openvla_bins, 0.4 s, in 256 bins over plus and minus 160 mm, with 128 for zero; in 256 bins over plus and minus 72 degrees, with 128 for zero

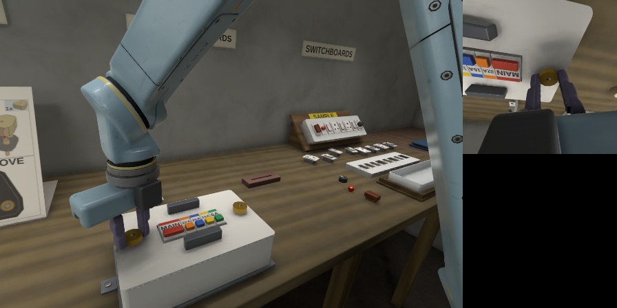R -143 118 358, -5 94 35, -63 24 -74, 26. Camera 333, 6 -93 -35

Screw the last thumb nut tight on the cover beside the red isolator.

130 129 127 127 147 135 62
